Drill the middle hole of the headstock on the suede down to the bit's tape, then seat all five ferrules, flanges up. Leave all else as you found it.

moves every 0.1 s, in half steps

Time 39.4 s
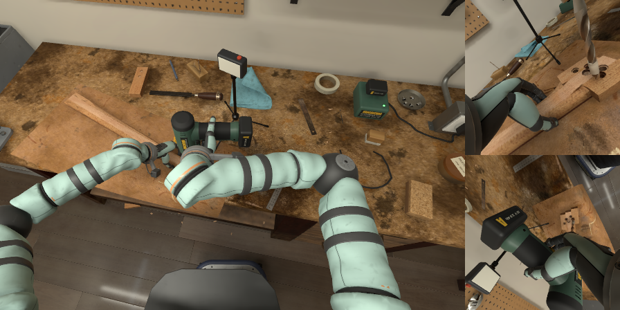C563 R477620333505500600487599501036t520517607i525566607m502567605e543615299 L440683342516598492452500412039t513487605i518436605m503434606e369626275

hold
Lt501481496i500512497m500507498
hold
Lt502479495i500513497
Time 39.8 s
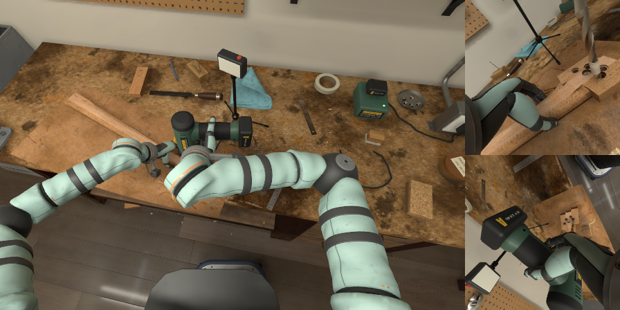C563 R477620333505500600487599501036t520517607i525566607m502567605e543615299 L440683342516598492452500412038t513487605i518437605m503435605e369626275

Lt502478495i499513497m500508498
R502490497499500502500 Lt502477494i499514497
R502488497501500503500 Lt502476494i499515497
R502486497501500503500
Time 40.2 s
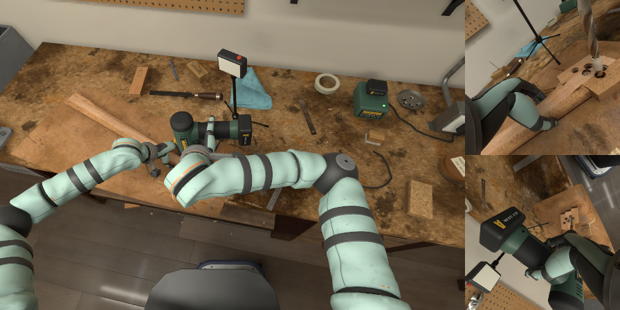C563 R477619333505499600487599501036t518517607i525566607m502567605e543615299 L440683342516598491452500412038t513486604i517437605m503435605e369626275

R503486495 Lt502474493i500516496m500509497
R503488495
R502488497 Lt503472492i500518495m501510497
hold
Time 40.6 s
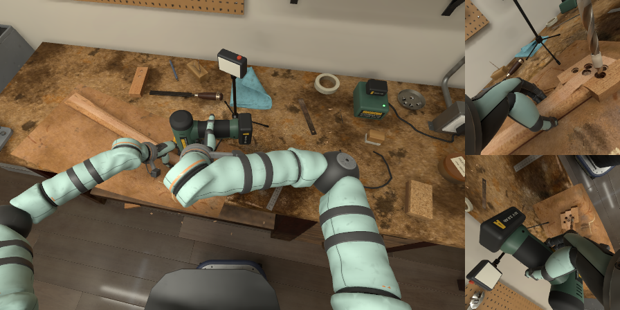C563 R477617333505499600486599501036t518517607i525566607m502567605e543614299 L440683342516598491452500412037t513486604i518437605m504435605e369626275

Lt503470491i499519495m500511497
hold
Lt503468490i499520495
Rm501484496
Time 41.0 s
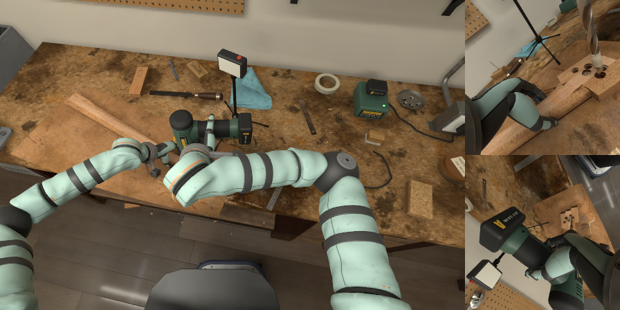C563 R477617333505499600486599501036t518517607i525566607m502567605e543614299 L440683342516598491452500412037t513486604i518437605m503435605e369626275

Rm499516500 Lt503466489i499521494m501512497
Rm499528499
Rt505542481i492468492m498531495
R504494497499500502500t505538482i491464491m496530488
